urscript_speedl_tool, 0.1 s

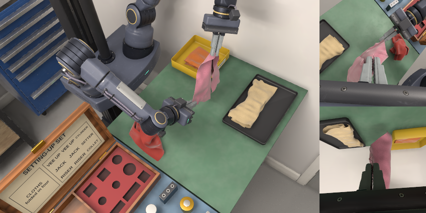R 29 907 608, 59 50 63, -74 2 68, 2. L 113 737 702, -21 87 -46, -97 -25 -2, 3. Camera 1091, -9 83 55, 99 10 0

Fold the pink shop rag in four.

speedl(in_tool([-0.014, -0.024, -0.080, -0.03, 0.48, -0.03]), a=5) # right
rq_move(255) # right
speedl(in_tool([-0.018, -0.033, 0.017, 0.34, -0.18, -0.44]), a=5) # left
rq_move(255) # left
